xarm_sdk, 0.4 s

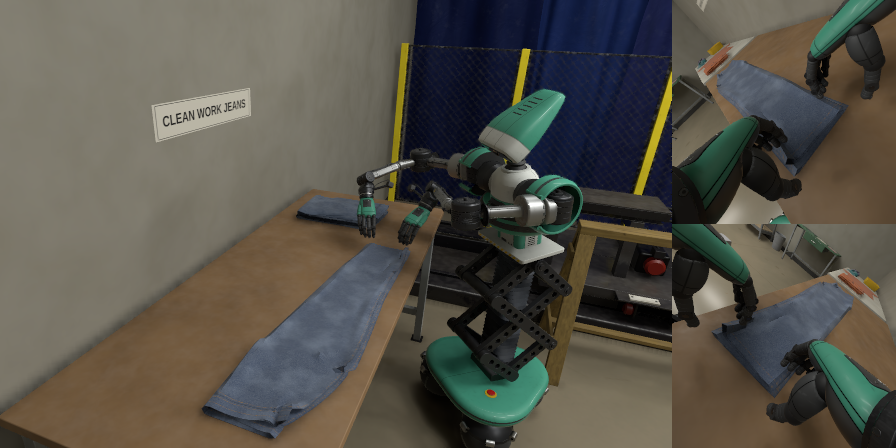R 495 -267 866, -12 5 -99, 37 93 0, 60, tips 14 9 125, 21 84 125, 4 84 126, -13 85 122, -28 87 109. L 379 -171 866, 7 -10 -99, -89 -47 -1, 59, tips 15 -10 125, 21 -84 126, 4 -84 126, -13 -85 122, -27 -87 109. Base. Camera 1186 1329 1620, -29 -87 -39, -95 30 4
right.set_servo_cartesian([494.8, -266.6, 866.4, 180.0, -7.5, 158.4])
right.set_gripper_position(530)
right.move_thumb(14.5, 9.3, 124.5)
right.move_index(20.8, 84.0, 125.4)
right.move_middle(4.1, 84.3, 125.6)
right.move_ring(-12.6, 84.6, 121.6)
right.move_little(-27.7, 86.6, 109.3)
left.set_servo_cartesian([379.2, -171.2, 866.3, -179.2, -6.6, -62.4])
left.set_gripper_position(524)
left.move_thumb(14.8, -9.7, 124.6)
left.move_index(21.0, -83.9, 125.5)
left.move_middle(4.0, -83.9, 125.5)
left.move_ring(-12.8, -84.6, 121.9)
left.move_little(-27.4, -86.6, 109.1)
base.move(0.0, 0.0, 0.0)

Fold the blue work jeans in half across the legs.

right.set_servo_cartesian([497.1, -264.0, 856.9, 178.2, -7.6, 158.6])
right.set_gripper_position(533)
right.move_thumb(14.6, 9.1, 124.5)
right.move_index(20.8, 84.2, 125.4)
right.move_middle(4.1, 84.5, 125.6)
right.move_ring(-12.6, 84.7, 121.7)
right.move_little(-27.6, 86.5, 109.3)
left.set_servo_cartesian([380.5, -169.9, 857.7, -177.7, -6.6, -62.5])
left.set_gripper_position(527)
left.move_thumb(14.8, -9.5, 124.6)
left.move_index(21.0, -84.1, 125.5)
left.move_middle(4.0, -84.0, 125.6)
left.move_ring(-12.8, -84.8, 121.9)
base.move(0.2, -0.2, 0.0)
